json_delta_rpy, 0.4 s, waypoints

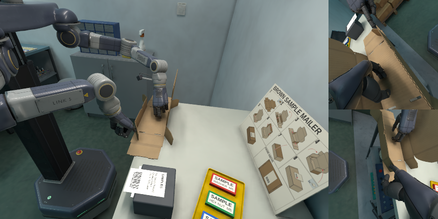R 423 -211 863, -28 -29 -92, 65 65 -40, 0, tips 31 83 87, 27 143 97, 5 40 64, -10 38 59, -21 38 54. L 571 54 821, 15 24 -96, -2 97 24, 35, tips 15 -21 125, 23 -68 123, 6 -73 125, -10 -40 66, -22 -39 60. Base. Camera 625 -649 1319, -3 83 -56, 99 8 6

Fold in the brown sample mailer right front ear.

{"right": {"position": {"x": 48.3, "y": 35.9, "z": 3.0}, "rotation": {"roll": -2.6, "pitch": 2.7, "yaw": 14.4}, "thumb": {"thumb_x": 0.5, "thumb_y": 0.2, "thumb_z": 0.2}, "index": {"index_x": -1.1, "index_y": 1.4, "index_z": -1.5}, "middle": {"middle_x": 0.0, "middle_y": 0.0, "middle_z": -0.1}, "ring": {"ring_x": -0.1, "ring_y": 0.0, "ring_z": -0.1}, "little": {"little_x": -0.2, "little_y": 0.0, "little_z": 0.0}}, "left": {"position": {"x": -0.8, "y": 4.5, "z": -22.0}, "rotation": {"roll": 2.0, "pitch": 0.4, "yaw": 0.1}, "grip": 0.55, "thumb": {"thumb_x": 0.0, "thumb_y": -0.2, "thumb_z": -0.8}, "index": {"index_x": 3.7, "index_y": -34.6, "index_z": 0.3}, "middle": {"middle_x": 0.5, "middle_y": -2.8, "middle_z": 1.6}, "ring": {"ring_x": 0.0, "ring_y": 0.0, "ring_z": 0.1}, "little": {"little_x": 0.2, "little_y": 0.0, "little_z": 0.1}}, "base": {"forward": -0.1, "left": 0.0, "turn_left": 0.0}}
